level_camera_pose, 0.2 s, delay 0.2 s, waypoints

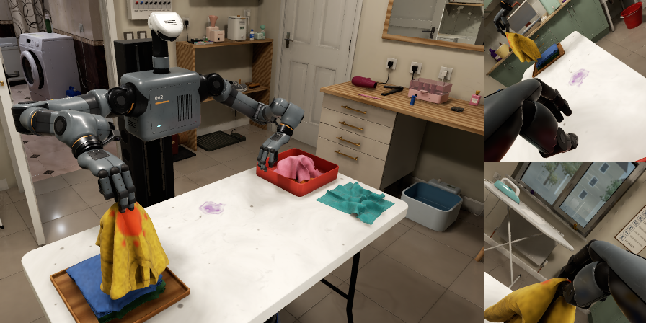R -239 434 674, 30 90 -31, 62 -43 -65, 0, tips 17 44 121, 24 58 125, 6 56 124, -14 43 56. L 120 622 1273, -6 100 -7, 66 9 74, 29, tips 17 -24 124, 26 -70 125, 6 -70 125, -13 -40 67. Base. Camera 735, 2 43 90, 100 -4 0
R440608418530590469562457435000t500500500i500500500m500500500r500500500 L530655568494600493566509574029t500500500i500500500m500500500r500500500 B500500500

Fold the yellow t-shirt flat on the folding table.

R440604418528591471563459434000t503518492i499487495m500490495 Li500501500r500499499
